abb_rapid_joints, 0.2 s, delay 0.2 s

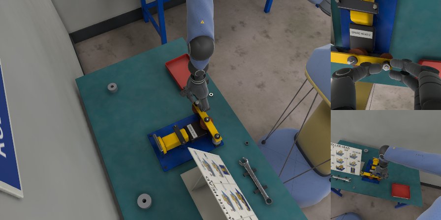R joints 115 43 -126 124 -65 5 -113, 627 -243 119, -1 0 -100, 15 -99 0, 17, tips 0 -21 158, 15 19 160, -15 19 160. Torso joints 751. Base. Camera 909 352 1182, -11 -50 -86, -93 35 -8
MoveAbsJ [114.7,43.3,-126.1,123.7,-65.1,4.9,-112.6], vmax, fine, tool0;
g_MoveTo 16.8;
Set_thumb [0.0,-20.5,158.4];
Set_index [15.2,18.8,160.2];
Set_middle [-15.2,18.7,159.7];
Set_torso [751.2];
Set_base [0.0,0.0,0.0];

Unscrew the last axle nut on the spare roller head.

MoveAbsJ [112.8,44.2,-123.3,123.5,-67.3,4.1,-69.3], vmax, fine, tool0;
Set_thumb [0.0,-20.4,158.4];
Set_index [15.2,18.6,160.3];
Set_middle [-15.2,18.3,159.6];
Set_base [0.1,0.1,0.0];
